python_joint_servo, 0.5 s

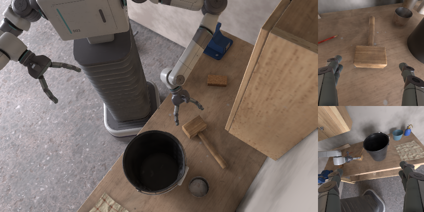R joints 62 49 -35 122 -95 77 -66, 436 -69 504, 43 64 -64, 69 -69 -23, 126, tips 0 -75 146, 12 74 147, -12 74 147. L joints 42 76 -68 117 -154 64 -4, 469 411 107, 57 30 -77, 47 -88 1, 126, tips 0 75 145, 12 -74 146, -12 -74 146. Torso joints 432. Camera 1000 324 1381, -43 -4 -90, 11 99 -10
right.servo_j([1.089, 0.861, -0.611, 2.126, -1.661, 1.347, -1.154])
right.gripper.move(0.126)
right.move_thumb(0.000, -0.075, 0.146)
right.move_index(0.012, 0.074, 0.147)
right.move_middle(-0.012, 0.074, 0.147)
left.servo_j([0.740, 1.332, -1.192, 2.042, -2.679, 1.110, -0.069])
left.gripper.move(0.126)
left.move_thumb(0.000, 0.075, 0.145)
left.move_index(0.012, -0.074, 0.146)
left.move_middle(-0.012, -0.074, 0.146)
torso.move(0.432)

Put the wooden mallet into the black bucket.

right.servo_j([1.089, 0.862, -0.611, 2.127, -1.661, 1.347, -1.153])
left.servo_j([0.688, 1.209, -1.218, 1.838, -2.763, 1.009, -0.056])
